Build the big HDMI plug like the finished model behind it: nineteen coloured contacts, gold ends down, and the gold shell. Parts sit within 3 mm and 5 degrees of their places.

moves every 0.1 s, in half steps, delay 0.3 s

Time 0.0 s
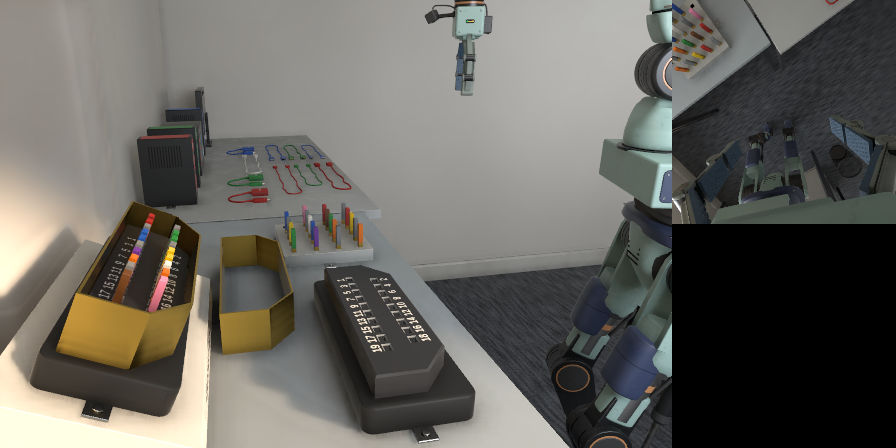C518 R571525563500600500513500599138e638423516

hold
B504502504
B513507514
B525514527
B536521540
B545526549
B550529554
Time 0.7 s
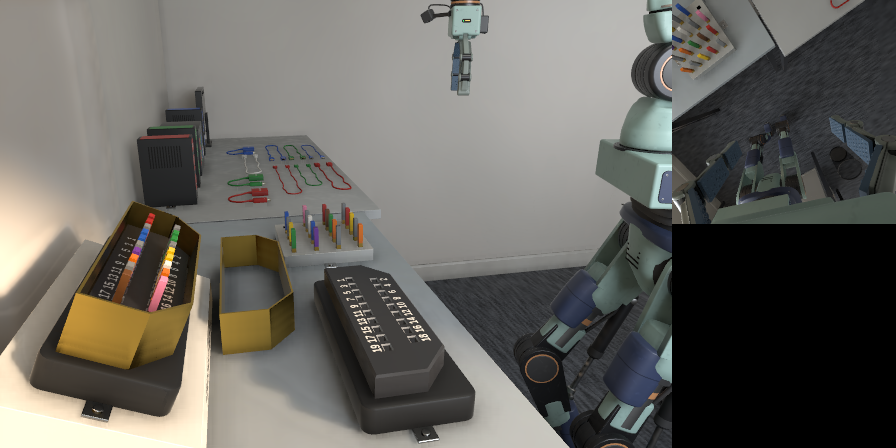C518 R566524559499600500510500599138e635423514

B552530557
B549529555
B545527551
B537521541
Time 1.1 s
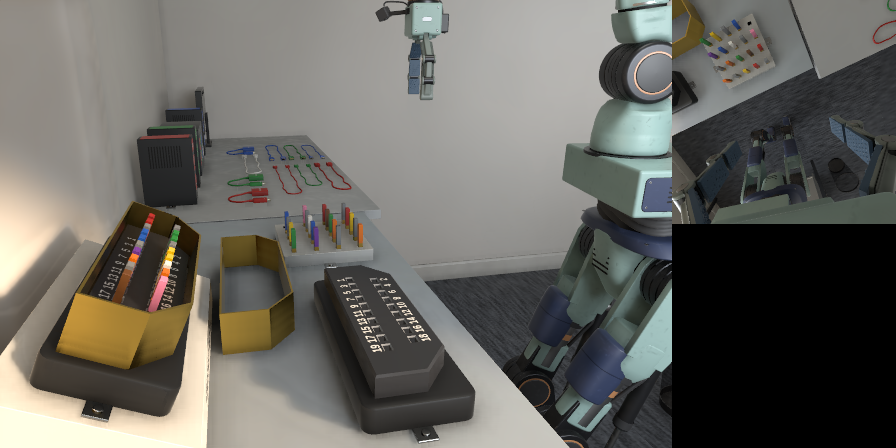C518 R538525534500600500495500600138e615423502

B527515529
B515508517
hold
hold
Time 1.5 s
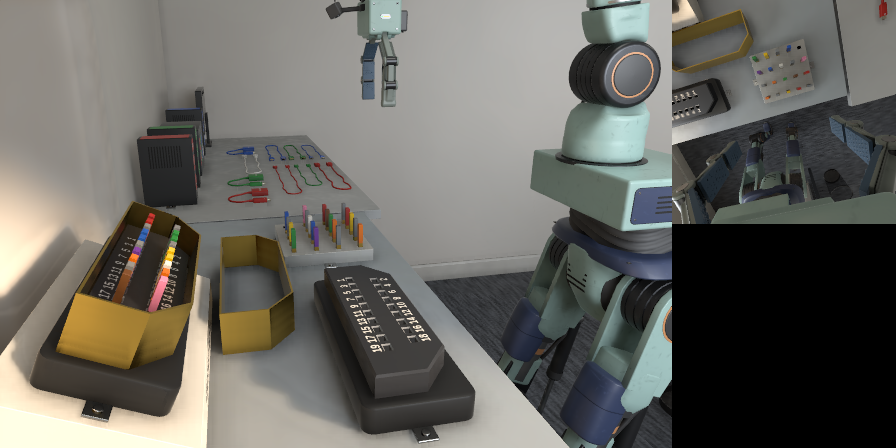C518 R515525507500600501481499598138e596423485

hold
hold
hold
hold
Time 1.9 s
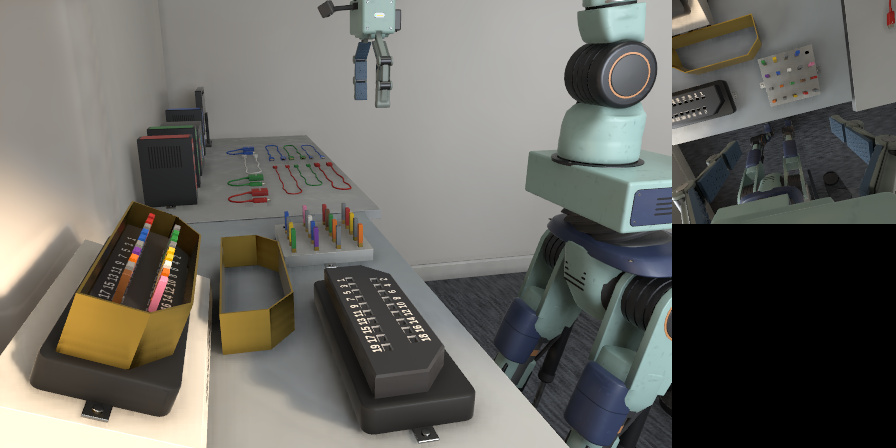C518 R513524504500600500479500598138e592423481

R491512507500490500460
R482524515500478500460
R479532518500470500460
R479530518500466500460
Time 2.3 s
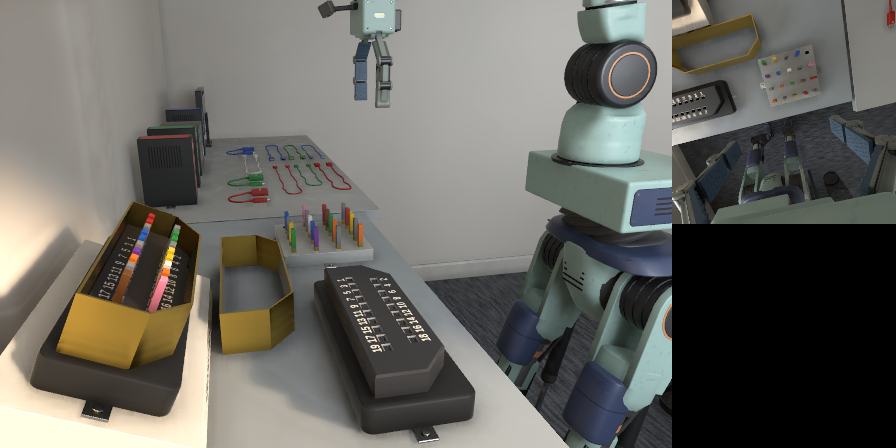C518 R513525504499600500478500598138e593423482

R480528516500466500460
R482526515500466500460
R485524514499464502460
R485524514499464502460
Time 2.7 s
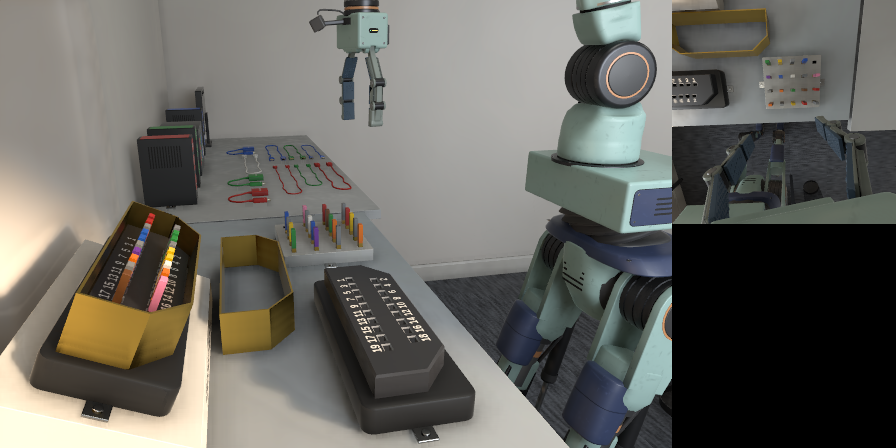C518 R509530507500600500459500591104e585425482

R485524512500466500460
R485524514500466500500
R485522512500466500500
R485520512501466503500
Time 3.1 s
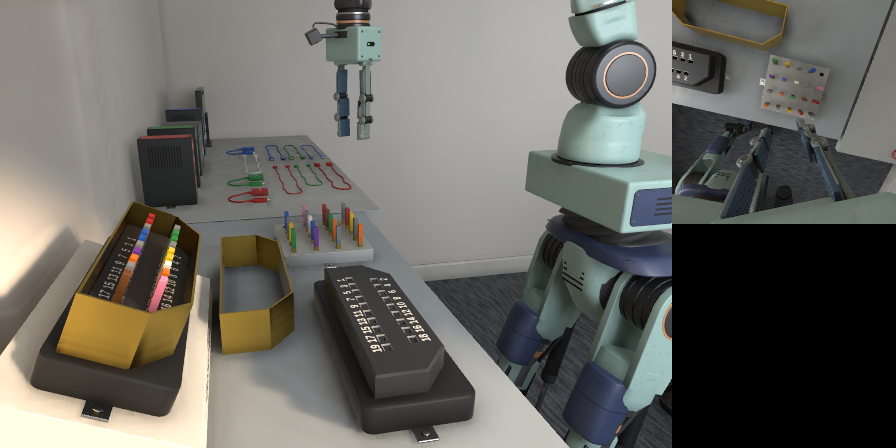C518 R505537510500600500433500575038e579427483

R486522510501464503500
R488522511500464500500
R488522511500466500500
R487524512500464500500
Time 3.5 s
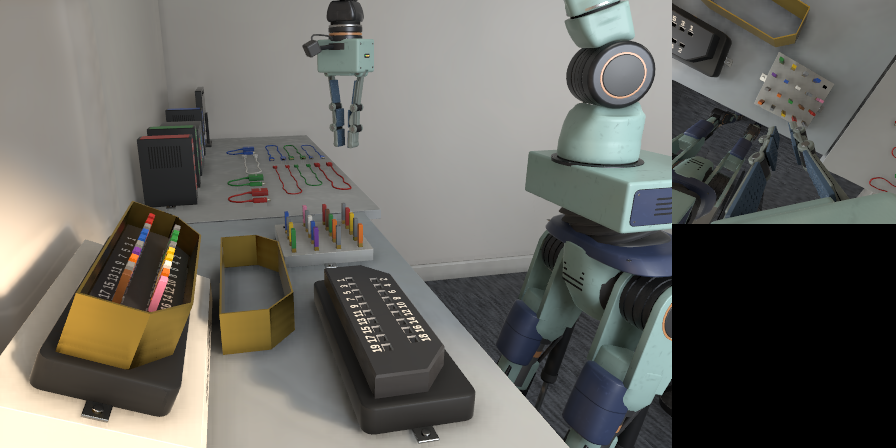C518 R502541513500600500418500557020e574430485

R487524512500464500500
R485526512500466500500
R485528512500466500500
R486528510499464502500
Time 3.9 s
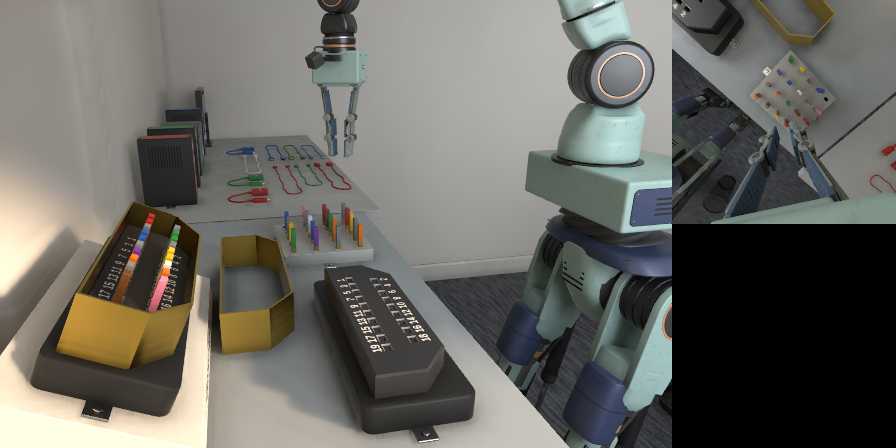C518 R499547515500600500404500529020e569432488

R487532512499464502500
R485534512500466500500
R485544514500470500500
R483552513501474503500
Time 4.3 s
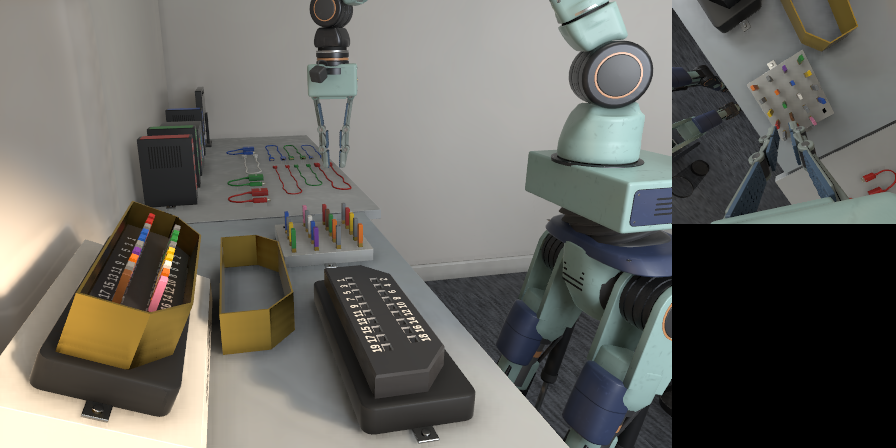C518 R495553518500600500400500502020e565435491

R488558511501484503500
R494556504
R499544502500500500500
R500528500
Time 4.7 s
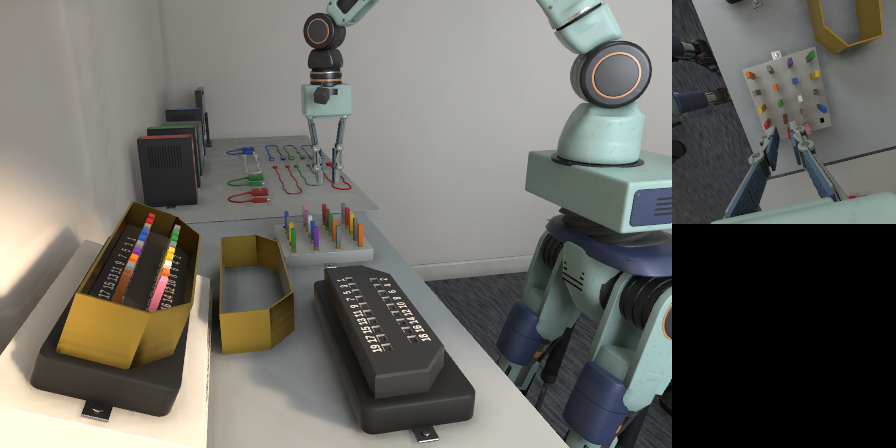C518 R492563521500600500402500481020e558440495

R500512500
hold
R500500500
hold
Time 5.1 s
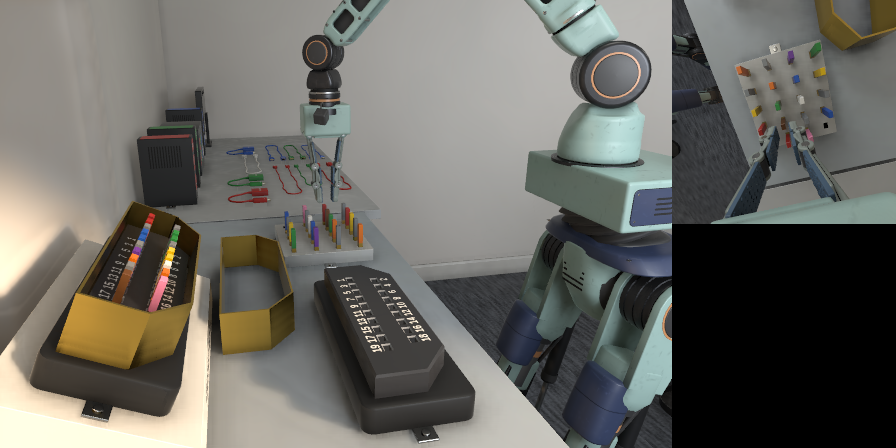C518 R491572521500600500402500480020e553445497

hold
R500512500
R500524500
R500532500e484514499
R500534500e484514499
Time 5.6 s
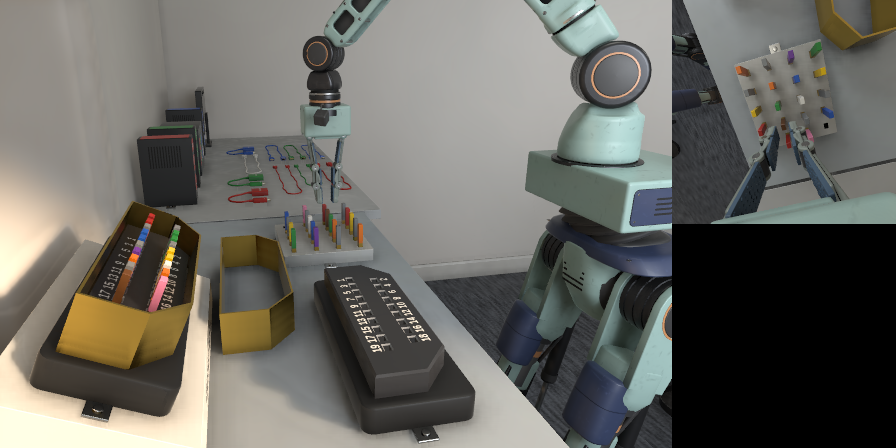C518 R491572521500600500402500480020e553445497

R500534500499500502500e486514504
R501528503
R501514503
hold
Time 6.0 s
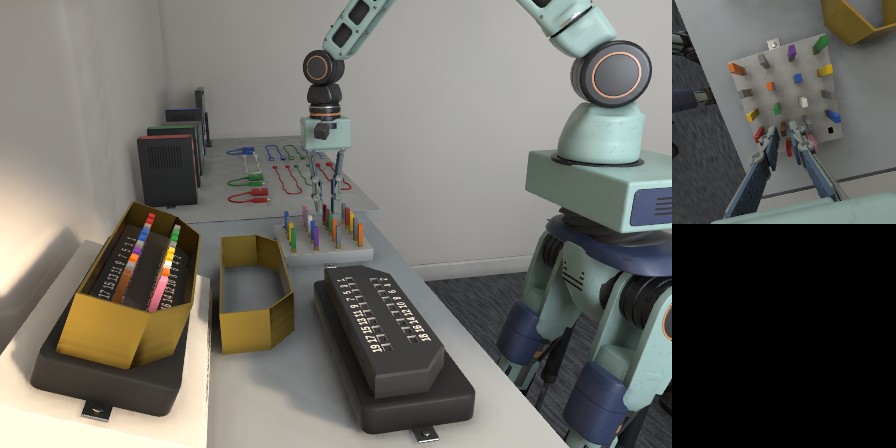C518 R491579521500600500402500480020e550448497

hold
R500500500500500500480
hold
hold
hold
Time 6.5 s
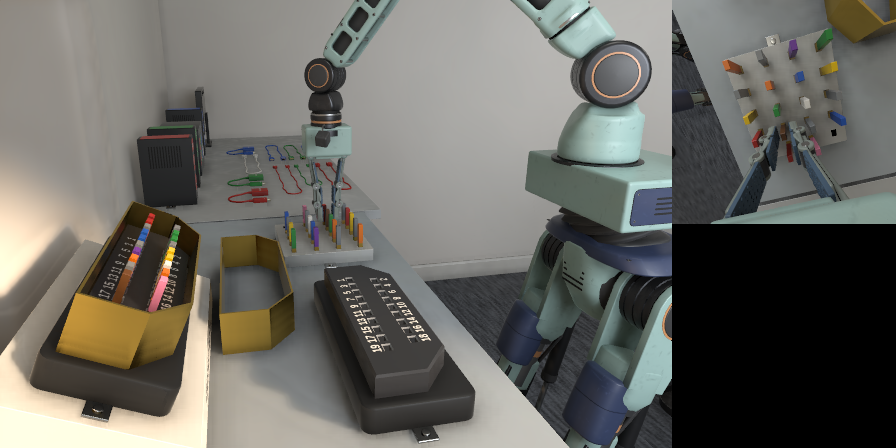C518 R491582521499600499402499480020e549450498

hold
hold
R500490500
R500474500
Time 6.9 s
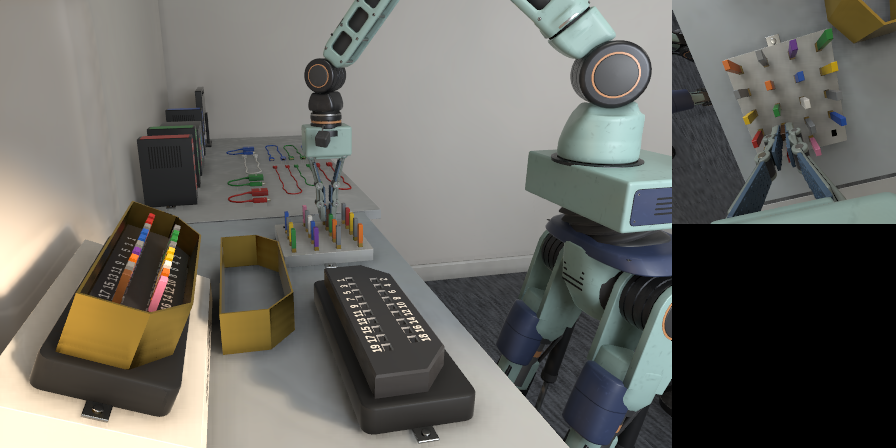C518 R492582521499600499402499480007e549450498

R500456500
R500440500
R500426487
R504420465
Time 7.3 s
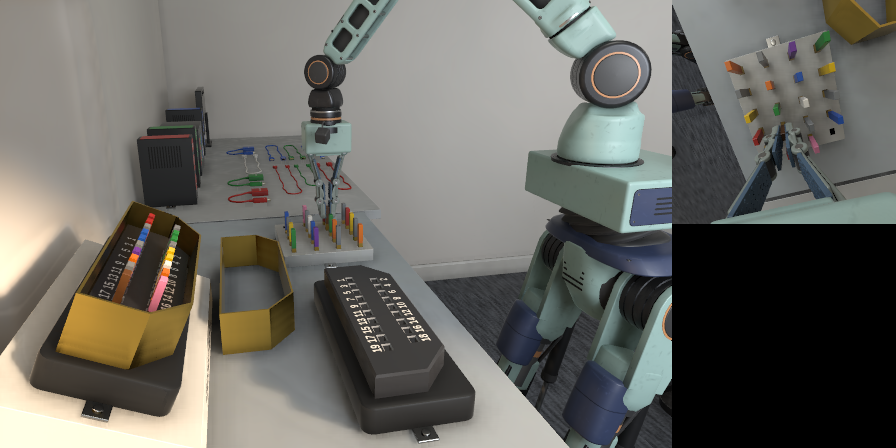C518 R491580521499600499402499480007e550448498

R509434437
R511462413
R512486398
R513498396
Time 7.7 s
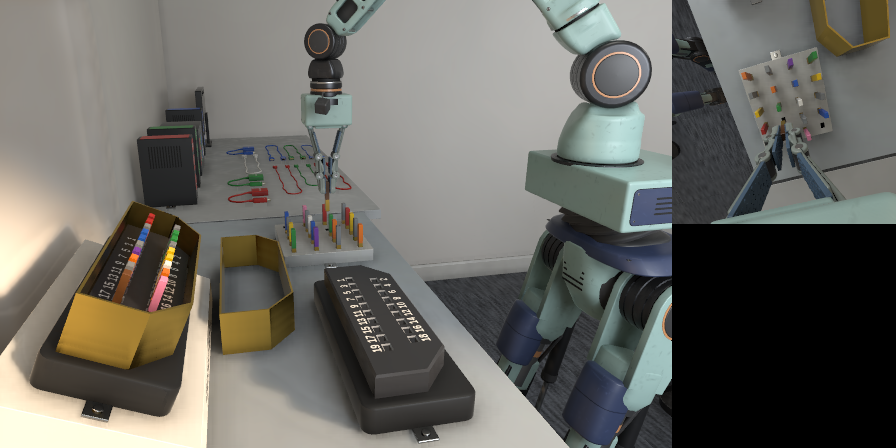C518 R492564518499600500402499480007e558441494

R514500399
R515500397
R513500395500500500500
R513502395
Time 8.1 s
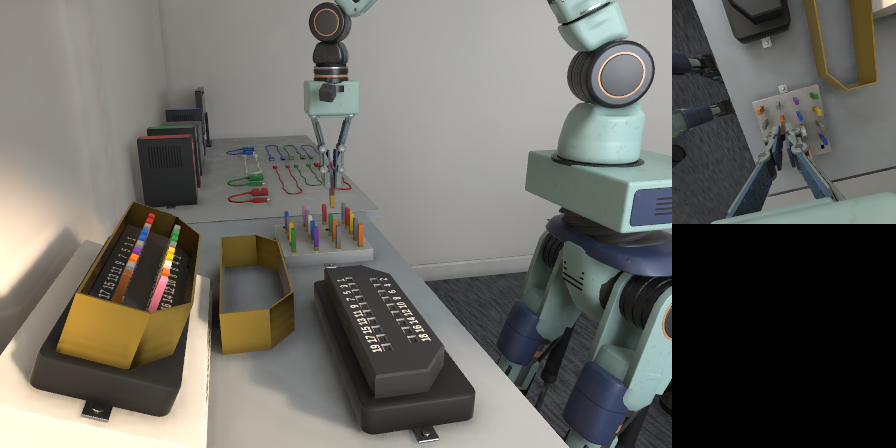C518 R495559497499600500402499480007e564435485

R513500395
R513500396e507500456
R513500396
R513500396
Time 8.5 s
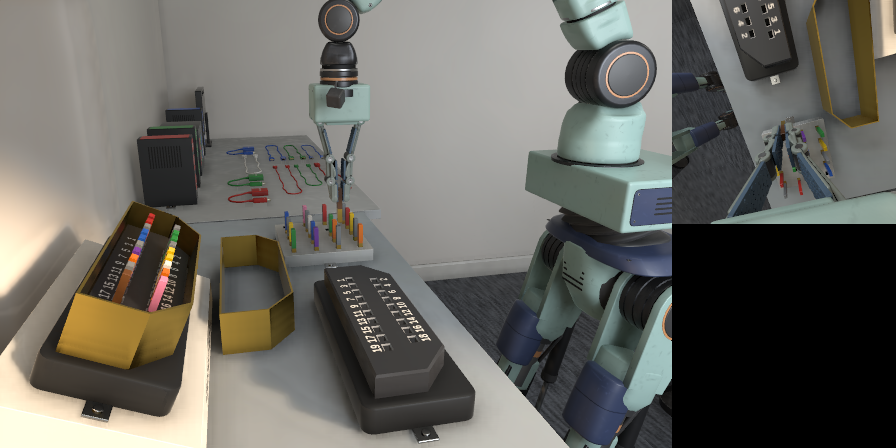C518 R498559477499600500402499480007e566434477

R513500396
R513500396
R513500396
R513500396
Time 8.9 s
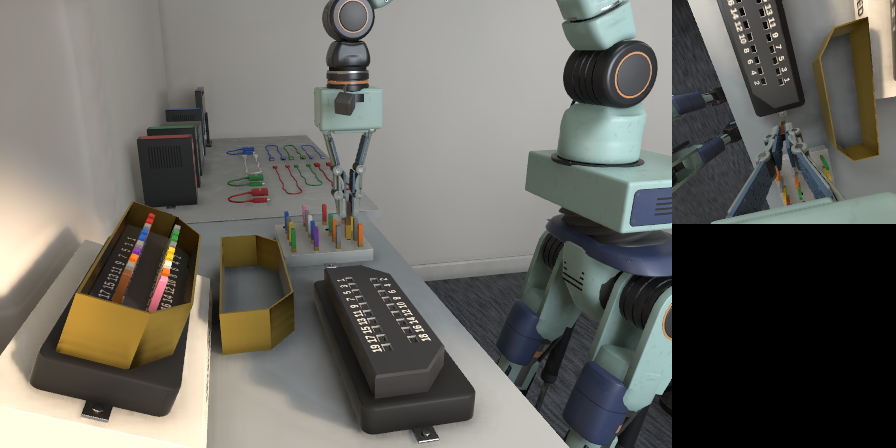C518 R501559454499600500402499480007e568434467

R513500396
R515500395499500497500
R512500398
R512500398
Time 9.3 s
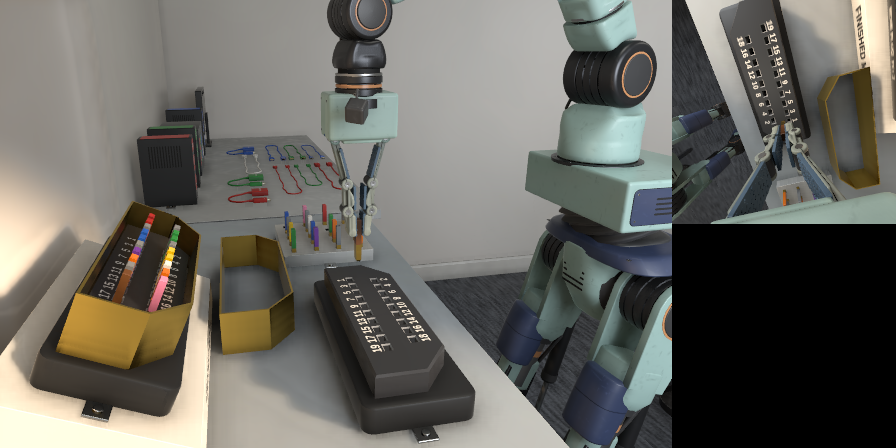C518 R505559429499600500402499480007e568436459

R513502396
R514506399
R511512415
R506522441499498502500e499526460
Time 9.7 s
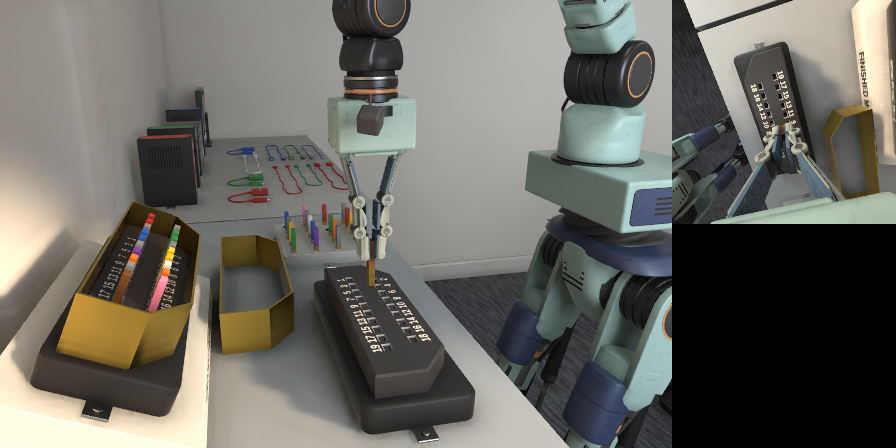C518 R508559406501600500402501481007e566441449

R504526470
R502522488
R499512497
hold
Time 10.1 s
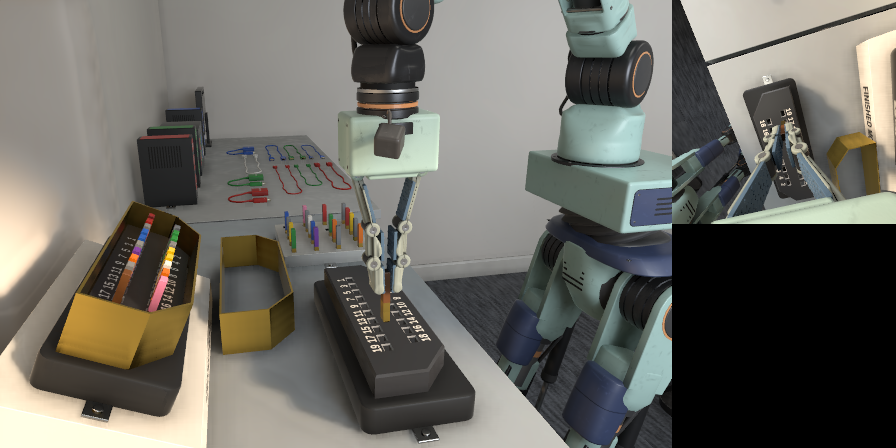C518 R511562387500600500402500480007e566447438

hold
hold
hold
hold
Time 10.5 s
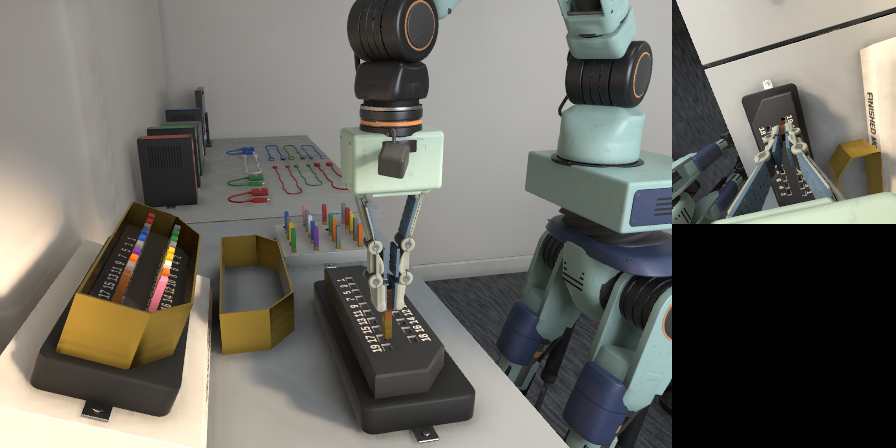C518 R511565385500600500402500480007e565449437

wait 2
R501506498
R501510496499502502500
R501512496
R500512500
R499524502
R500534500
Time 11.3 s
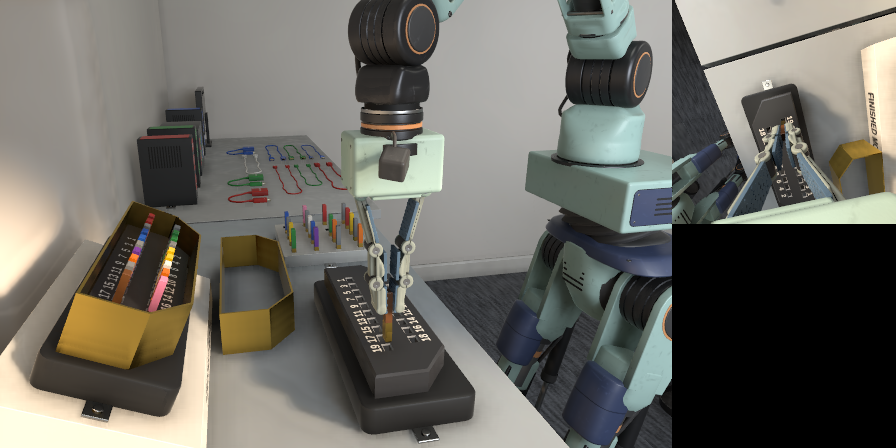C518 R511566385500600500402500480007e565449436

R498530499
R498518499498500499513
R498508499
R500502500500500500500
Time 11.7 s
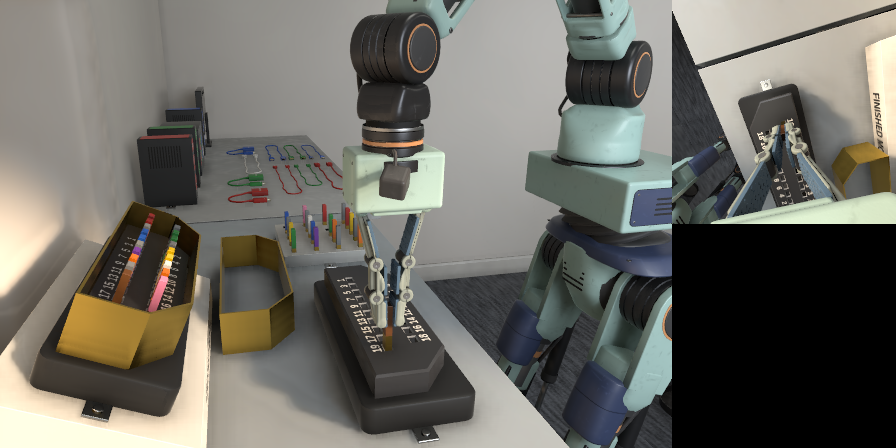C518 R511571385499600499402499481007e564451435

hold
hold
hold
hold
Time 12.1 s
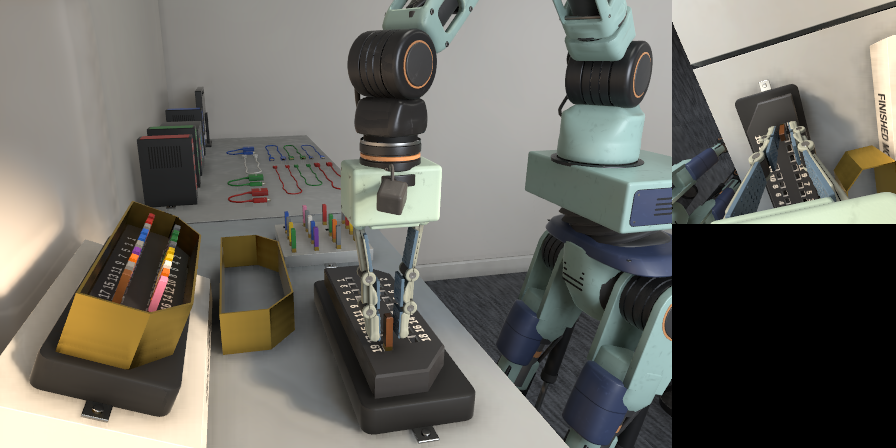C518 R511574385500600499402499481020e562452435

R500478500
R499454502
R496434518
R491428537
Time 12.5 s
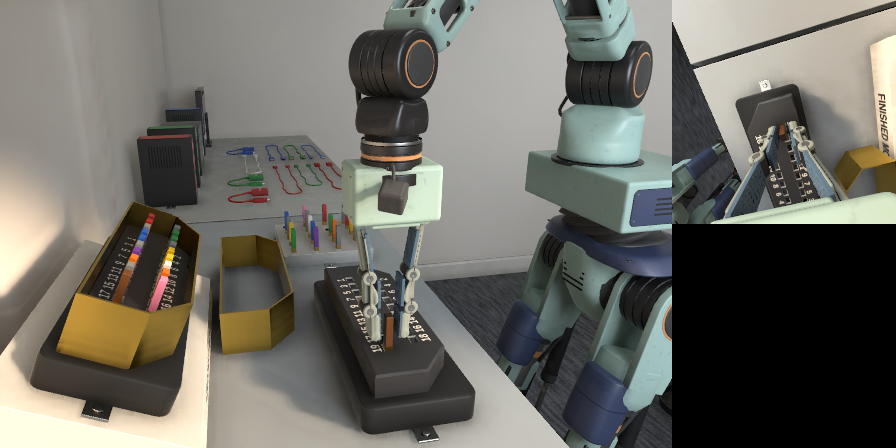C518 R511574385500600499402499480020e563452434

R488446566
R482472589
R479492598
R479500603
